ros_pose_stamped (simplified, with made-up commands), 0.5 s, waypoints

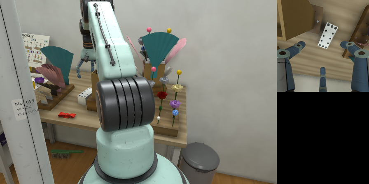R 608 -166 110, -1 0 -100, 89 46 -1, 106, tips 0 -61 147, 53 31 147, -52 30 146. Base. Camera -376 212 570, 71 -51 -47, -55 -83 7
pose: {position: {x: 0.6078, y: -0.1655, z: 0.1101}, orientation: {x: -0.520, y: -0.854, z: 0.003, w: 0.002}}
gripper: {position: 0.1056}
thumb: {thumb_x: 0.0000, thumb_y: -0.0609, thumb_z: 0.1468}
index: {index_x: 0.0526, index_y: 0.0306, index_z: 0.1469}
middle: {middle_x: -0.0525, middle_y: 0.0303, middle_z: 0.1464}
base: {forward: 0.0000, left: 0.0000, turn_left: 0.000}

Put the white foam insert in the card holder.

pose: {position: {x: 0.6126, y: -0.1449, z: 0.0446}, orientation: {x: -0.476, y: -0.880, z: 0.001, w: 0.001}}
gripper: {position: 0.1060}
thumb: {thumb_x: 0.0000, thumb_y: -0.0611, thumb_z: 0.1467}
index: {index_x: 0.0529, index_y: 0.0308, index_z: 0.1468}
middle: {middle_x: -0.0527, middle_y: 0.0305, middle_z: 0.1463}
base: {forward: 0.0003, left: 0.0000, turn_left: 0.000}
